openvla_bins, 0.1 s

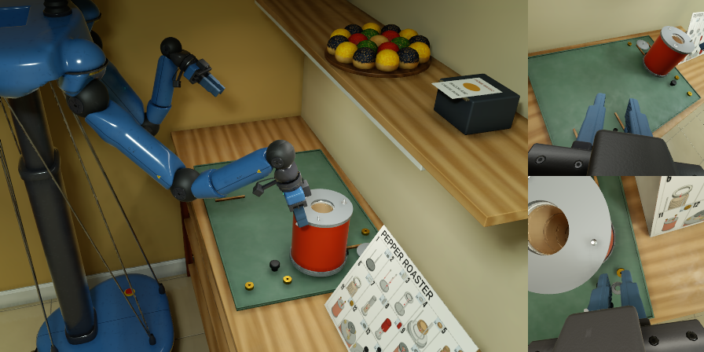R 104 121 1487, 28 79 55, 18 52 -84, 16. L -161 -300 1877, 74 67 -2, -37 39 -84, 28. Base. Camera 1156, 1 -84 -55

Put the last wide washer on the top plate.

140 121 132 129 123 129 26 128 128 128 128 128 128 76 128 128 128
